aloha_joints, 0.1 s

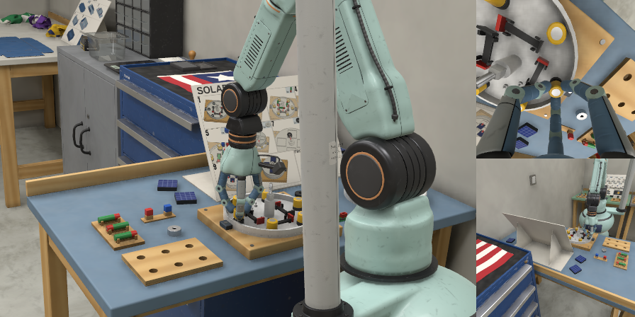R joints 0 16 128 0 27 -83, 350 3 63, 0 0 -100, 11 99 0, 18, tips 0 -17 146, 15 9 146, -15 9 146. Torso joints 256. Base. Camera -664 842 655, 73 -60 -34, -62 -78 4
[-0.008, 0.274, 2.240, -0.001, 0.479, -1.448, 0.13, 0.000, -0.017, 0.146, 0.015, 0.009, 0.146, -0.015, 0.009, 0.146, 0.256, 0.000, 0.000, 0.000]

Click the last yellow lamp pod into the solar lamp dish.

[-0.008, 0.291, 2.241, -0.001, 0.459, -1.448, 0.02, 0.000, -0.006, 0.142, 0.003, 0.002, 0.140, -0.003, 0.002, 0.140, 0.256, 0.000, 0.000, 0.000]
